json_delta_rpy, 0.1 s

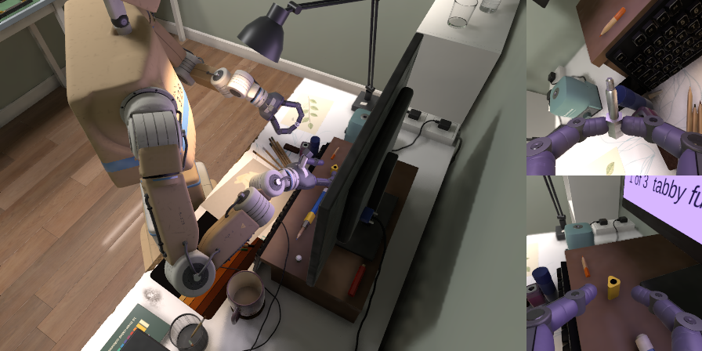R 440 -282 194, 86 28 -43, 31 -95 0, 36, tips 0 -27 146, 0 26 146. L 452 -54 151, 68 -44 -59, -73 -29 -62, 9, tips 0 14 130, 0 -12 131. Base. Camera 78 -846 1020, 18 58 -79, 94 -33 -3

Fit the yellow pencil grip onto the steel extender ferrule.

{"right": {"position": {"x": 8.4, "y": 4.2, "z": -7.5}, "rotation": {"roll": 0.1, "pitch": 0.0, "yaw": 1.0}}, "left": {"position": {"x": -0.3, "y": -0.1, "z": 0.2}, "grip": 0.00}}
